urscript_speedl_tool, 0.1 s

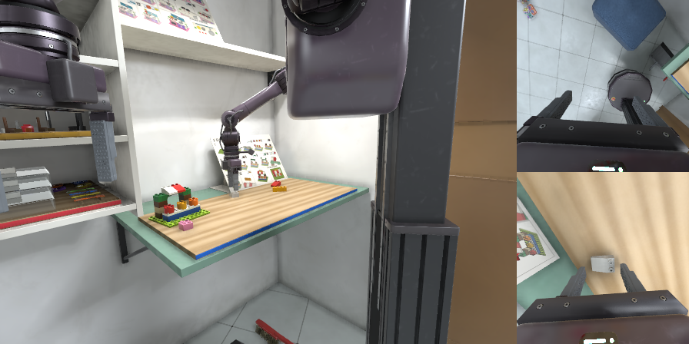R -117 247 1063, 0 100 0, 39 0 -92, 62. L -204 48 252, 0 100 0, 19 0 98, 110. Base. Camera 308, -1 17 98, 100 4 0

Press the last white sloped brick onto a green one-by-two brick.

speedl(in_tool([0.001, -0.001, 0.084, 0.06, -0.02, 0.04]), a=5) # right
rq_move(112) # right
speedl(in_tool([0.000, 0.000, 0.000, 0.00, 0.00, 0.00]), a=5) # left
rq_move(0) # left
set_base([0.000, 0.000, 0.00])
